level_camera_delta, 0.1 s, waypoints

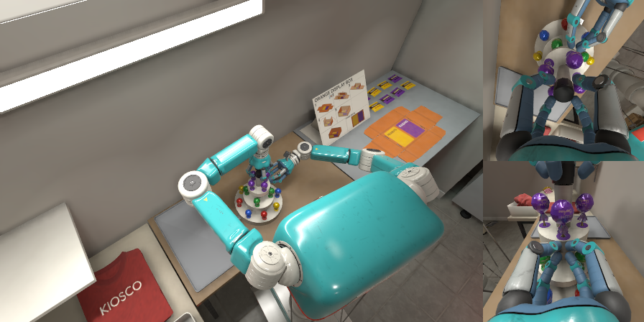R 95 998 682, -79 17 -59, -33 70 64, 12, tips 0 -13 123, 13 0 123, 0 13 123, -12 0 123. L 45 901 644, -1 100 0, 95 1 32, 40, tips 0 27 123, 26 0 123, 0 -27 123, -27 0 123. Base. Camera 1163, -3 79 62, 100 3 0

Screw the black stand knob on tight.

R498500497500500500502t500499501i501500500m500500500r500500500 L499500500500503500489t500495500i496500500m500506500r504500500 B500500500
